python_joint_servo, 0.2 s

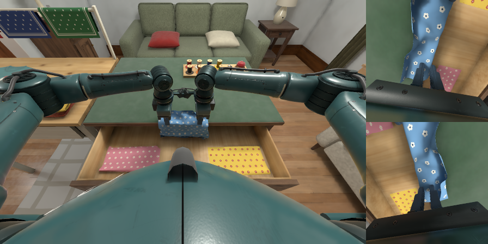R joints 80 25 -94 93 81 -82 -21, 462 -73 793, 0 0 -100, 100 0 0, 14. L joints 80 24 -93 93 80 -83 -21, 460 67 793, 0 0 -100, -100 0 0, 15. Torso joints 318. Base. Head 0 52. Camera 104 0 1239, 62 0 -79, 0 -100 0
right.servo_j([1.405, 0.437, -1.641, 1.615, 1.416, -1.434, -0.373])
right.gripper.move(0.014)
left.servo_j([1.389, 0.424, -1.623, 1.618, 1.396, -1.450, -0.358])
left.gripper.move(0.015)
torso.move(0.318)
base.move(0.000, 0.000, 0.000)
head.move(-0.001, 0.908)

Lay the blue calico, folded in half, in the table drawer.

right.servo_j([1.400, 0.432, -1.643, 1.601, 1.422, -1.435, -0.382])
left.servo_j([1.385, 0.420, -1.625, 1.602, 1.401, -1.450, -0.370])
